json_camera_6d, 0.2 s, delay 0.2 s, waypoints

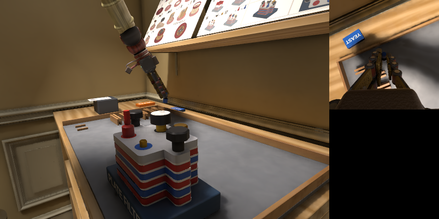R -5 -72 895, 47 81 35, 21 28 -94, 10. Camera 252, -4 -97 -23
{"arm": {"position": [-0.005, -0.072, 0.895], "rotation": [0.855, -0.517, 0.038, 0.212, 0.283, -0.935], "gripper": 0.010}}

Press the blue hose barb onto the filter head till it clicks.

{"arm": {"position": [-0.015, -0.089, 0.736], "rotation": [0.899, -0.326, -0.293, -0.209, 0.267, -0.941], "gripper": 0.006}}
